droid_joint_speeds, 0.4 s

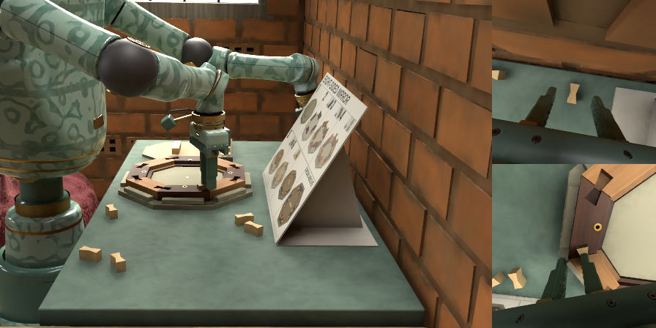R joints 75 24 -97 99 97 -93 76, 412 -71 878, 0 1 -100, -51 86 1, 22. L joints 60 16 -40 47 58 -86 45, 662 266 880, 32 4 -95, 7 -100 -2, 54. Torso joints 377. Base. Camera 611 -1245 1284, -10 95 -29, 99 11 2

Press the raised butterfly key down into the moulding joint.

[0.07, 0.03, 0.00, 0.09, 0.07, -0.05, 0.07, 0.79, -0.02, 0.02, 0.00, 0.07, 0.01, -0.04, 0.04, 0.51, 0.000, 0.000, 0.000, 0.000]
